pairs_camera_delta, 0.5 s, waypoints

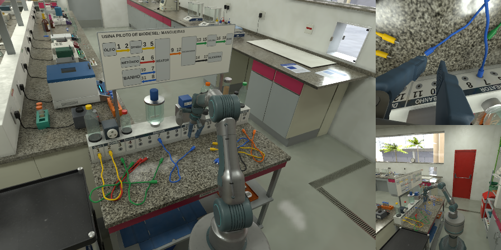R 16 61 1443, -19 77 60, -98 -13 -15, 27. Base. Camera 962, 4 -83 -55

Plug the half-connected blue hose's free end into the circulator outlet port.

position x=+43 y=-4 z=+2 rotation rx=+0.0 ry=+3.7 rz=+4.4
